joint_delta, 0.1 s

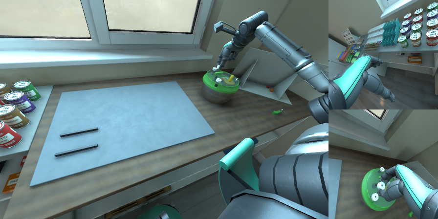R joints 123 94 -95 91 61 -79 44, 469 -640 218, 2 -3 -100, 65 -76 4, 17, tips 15 30 124, 24 62 125, 6 61 125, -10 43 56, -22 42 51. L joints 13 53 38 135 49 -115 37, 389 428 212, 0 0 -100, -86 -51 0, 96, tips 15 12 123, 21 -106 124, 4 -106 125, -13 -107 122, -28 -104 102. Torso joints 182. Base. Head -35 35. Camera 160 -50 450, 54 -47 -70, -56 -82 12

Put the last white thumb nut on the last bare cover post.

R509515522423514519405485t502517494i498491497m501492497r500500500l501499500 L505504501499504497502500 T498 B500500500
